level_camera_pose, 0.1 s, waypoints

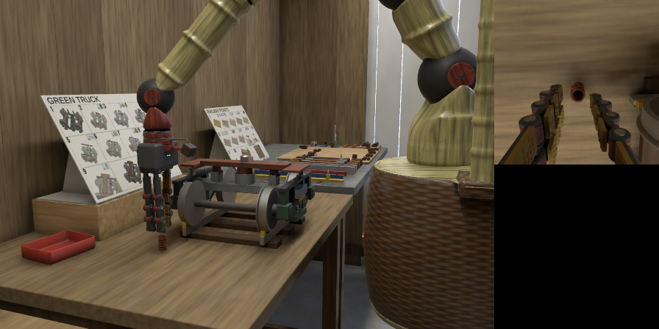R -198 291 1027, 0 100 0, 38 0 93, 32. Base. Camera 364, 0 16 99, 100 1 0
R451573507500600500538500593032 B500500500

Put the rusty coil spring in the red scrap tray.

R450578507500600500537500593032 B500500499
